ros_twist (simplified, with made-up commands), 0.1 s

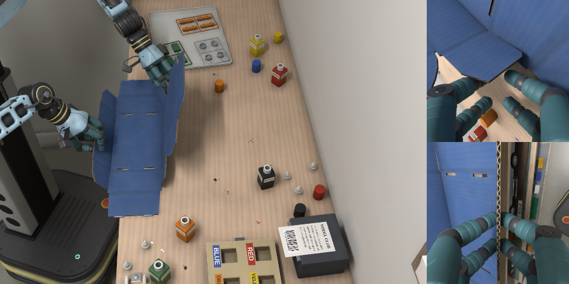R 305 -43 864, 51 21 -84, -78 -31 -55, 0, tips 19 -6 130, 19 7 130, -19 7 131, -19 -6 131. L 402 229 859, 65 -29 -70, -52 50 -69, 13, tips 19 15 131, 19 -14 131, -19 -14 131, -19 14 131. Base. Camera 869 -771 1903, -20 61 -77, 95 31 0

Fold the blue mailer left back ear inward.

right_twist: {linear: {x: 0.000, y: 0.000, z: 0.000}, angular: {x: 0.00, y: 0.00, z: 0.00}}
right_gripper: {position: 0.000}
right_thumb: {thumb_x: 0.000, thumb_y: 0.000, thumb_z: 0.000}
right_index: {index_x: 0.000, index_y: 0.000, index_z: 0.000}
right_middle: {middle_x: 0.000, middle_y: 0.000, middle_z: 0.000}
right_ring: {ring_x: 0.000, ring_y: 0.000, ring_z: 0.000}
left_twist: {linear: {x: -0.038, y: -0.092, z: 0.038}, angular: {x: 0.05, y: 0.11, z: -0.26}}
left_gripper: {position: 0.013}
left_thumb: {thumb_x: 0.000, thumb_y: 0.000, thumb_z: 0.000}
left_index: {index_x: 0.000, index_y: 0.000, index_z: 0.000}
left_middle: {middle_x: 0.000, middle_y: 0.000, middle_z: 0.000}
left_ring: {ring_x: 0.000, ring_y: 0.000, ring_z: 0.000}
cmd_vel: {linear: {x: 0.000, y: 0.000}, angular: {z: 0.00}}
